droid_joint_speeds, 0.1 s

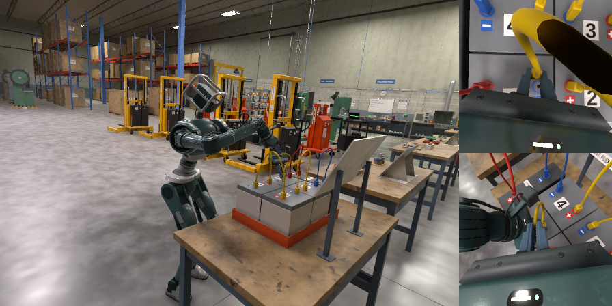R joints 95 36 -75 98 82 -65 20, 563 -51 381, 50 49 -72, 69 -72 -1, 6. L joints 83 15 -79 79 65 -69 29, 599 -30 247, 46 -30 -84, -58 -81 -2, 19. Torso joints 380. Base. Camera 813 -1450 665, -35 91 -22, 92 38 7

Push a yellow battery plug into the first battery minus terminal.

[0.00, -0.02, -0.01, 0.01, -0.02, 0.01, 0.02, 1.00, 0.03, 0.00, 0.02, 0.03, 0.02, -0.04, 0.02, 1.00, 0.000, 0.000, 0.000, 0.00]
